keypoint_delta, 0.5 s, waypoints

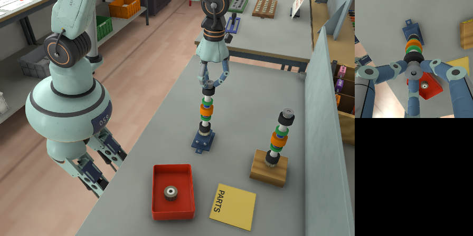R 106 479 741, 0 100 0, 36 0 -93, 23, tips 0 -20 146, 17 10 146, -17 9 147. Base. Camera 745, 1 65 76, 100 -1 0

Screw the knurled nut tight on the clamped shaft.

R499500500535500482468500519t500510496i486493493m515492492
